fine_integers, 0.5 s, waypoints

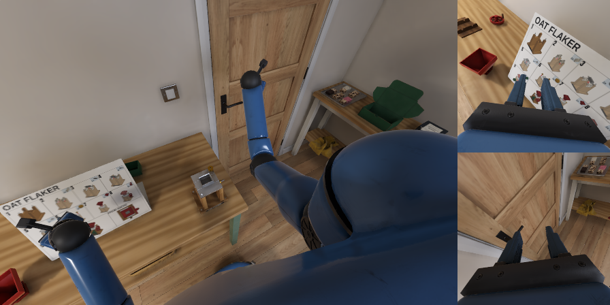R 722 -535 398, 59 -57 -57, -75 -66 -11, 49. L 532 384 247, 61 55 -57, 67 -74 -1, 33. Base. Camera 95 -41 864, 55 -30 -78, -48 -88 0
72204,-53474,39826,22950,-11131,12636,4877,53233,38408,24692,-23558,-8981,-12258,3294,0,0,0

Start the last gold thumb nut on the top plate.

72322,-53136,39898,22929,-11103,12627,4877,53329,38691,24523,-23589,-9000,-12239,3294,1635,7688,400
